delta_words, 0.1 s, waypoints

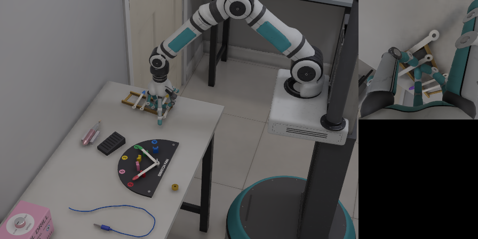R -75 1484 1810, 0 100 0, -95 0 30, 11, tips 0 -13 132, 113 -36 129, 8 11 132, -8 11 133, -113 -36 129. Base. Camera 2300, 0 65 76, 100 0 0

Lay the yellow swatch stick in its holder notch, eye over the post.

R up 1 tipaway 1 close 11t500504500i499500500m497496500r503496500l501500500 B500500500
